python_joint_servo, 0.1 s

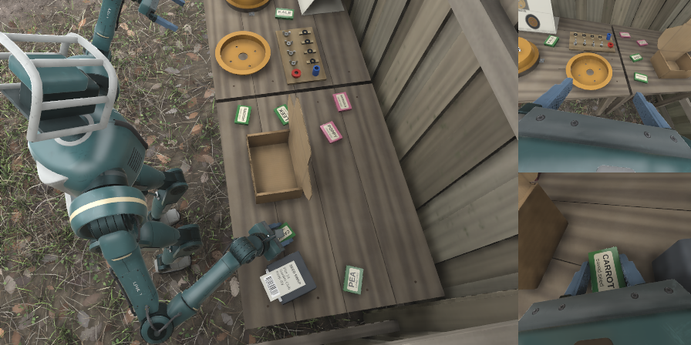R joints -2 55 -4 116 -131 54 9, 489 -340 17, 69 19 -69, 27 -96 0, 53. L joints -3 52 56 117 -90 96 -18, 374 455 248, 74 -36 -57, -43 -90 1, 110. Torso joints 364. Base. Camera 319 -582 1171, 13 38 -92, 95 -32 0
right.servo_j([-0.028, 0.964, -0.067, 2.021, -2.286, 0.950, 0.164])
right.gripper.move(0.053)
left.servo_j([-0.050, 0.913, 0.972, 2.047, -1.567, 1.679, -0.309])
left.gripper.move(0.110)
torso.move(0.364)
base.move(0.000, 0.000, 0.000)

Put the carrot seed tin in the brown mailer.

right.servo_j([0.000, 0.996, -0.057, 2.041, -2.231, 0.981, 0.153])
right.gripper.move(0.045)
